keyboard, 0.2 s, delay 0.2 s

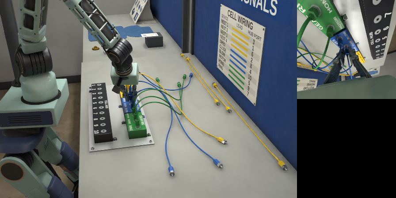R -92 602 1217, 6 86 51, -100 1 9, 15. Base. Camera 687, -1 45 89, 100 3 0

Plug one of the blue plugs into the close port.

> d1 f10 x15
